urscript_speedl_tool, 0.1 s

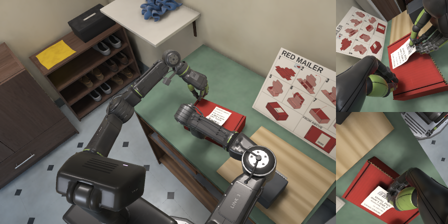R 28 916 606, 54 50 68, -26 86 -44, 0, tips 15 43 123, 21 54 125, 4 54 125, -12 49 122, -27 51 109. L -13 892 737, 1 100 -1, -91 2 40, 0, tips 15 -43 124, 22 -52 126, 4 -50 125, -13 -51 121, -28 -53 109. Base. Camera 1025, -14 79 60, 99 17 0

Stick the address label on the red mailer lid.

speedl(in_tool([0.000, 0.000, 0.000, 0.00, 0.00, 0.00]), a=5) # right
rq_move(254) # right
set_thumb([0.000, 0.000, 0.000]) # right
set_index([0.000, 0.000, 0.000]) # right
set_middle([0.000, 0.000, 0.000]) # right
set_ring([0.000, 0.000, 0.000]) # right
set_little([0.000, 0.000, 0.000]) # right
speedl(in_tool([0.027, -0.214, 0.031, 0.00, 0.00, 0.00]), a=5) # left
rq_move(255) # left
set_thumb([0.000, 0.000, 0.000]) # left
set_index([0.000, 0.000, 0.000]) # left
set_middle([0.000, 0.000, 0.000]) # left
set_ring([0.000, 0.000, 0.000]) # left
set_little([0.000, 0.000, 0.000]) # left
set_base([0.000, 0.000, 0.00])
